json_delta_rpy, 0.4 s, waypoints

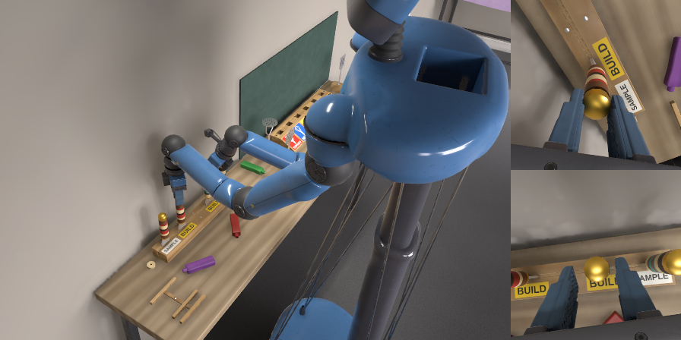R 561 -110 201, 49 -4 -87, -14 -99 -3, 41. L 603 47 186, 0 0 -100, -64 77 0, 28. Base. Camera -54 1046 1296, 27 -72 -64, -93 -38 3

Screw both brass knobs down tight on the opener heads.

{"right": {"position": {"x": -1.8, "y": 2.7, "z": 18.6}, "rotation": {"roll": 14.6, "pitch": 12.8, "yaw": -31.9}}, "left": {"position": {"x": -0.2, "y": -0.1, "z": 0.5}, "grip": 0.00}, "base": {"forward": 0.1, "left": 0.1, "turn_left": 0.0}}
